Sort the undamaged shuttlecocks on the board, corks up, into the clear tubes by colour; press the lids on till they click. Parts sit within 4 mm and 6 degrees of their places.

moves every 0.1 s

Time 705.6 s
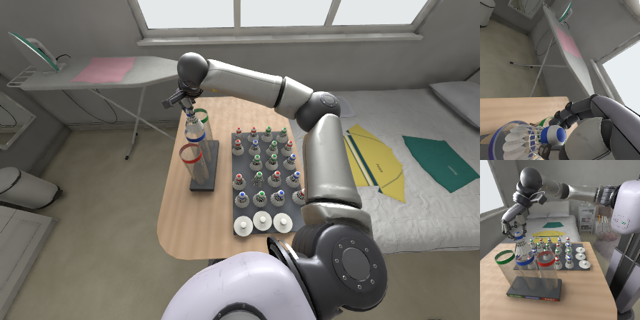C557 R457593359500600500440500580021t513521605i520554605m505555605r491534553e544561321 E479557

hold
R499504499
hold
hold
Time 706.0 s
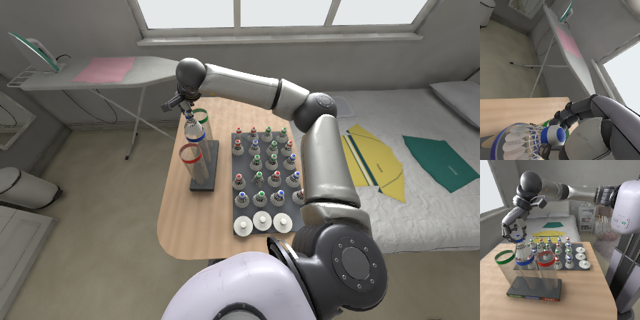C557 R456595359500600500440500580021t513521605i520554605m505555605r491534553e543562321 E479557

hold
R499499498
hold
R500503499
R500506499
R501508500e500508501
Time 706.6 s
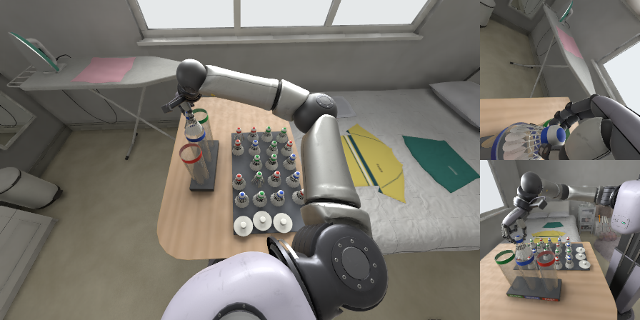C557 R456596359500600500440500580021t513521605i520554605m505555605r491534553e543563321 E479557

R500508499
R500507499
R500506499
hold
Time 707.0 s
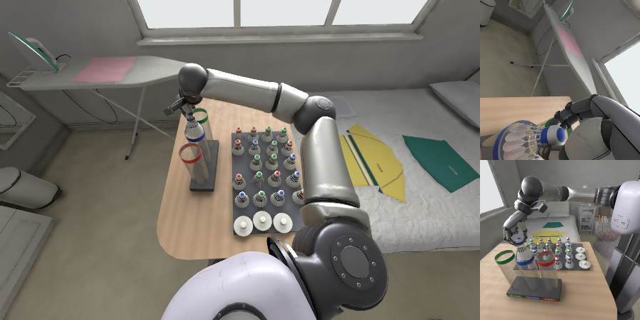C557 R457598359500600500440500580021t513521605i520554605m505555605r491534553e544564322 E479557

hold
hold
hold
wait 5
R499505498
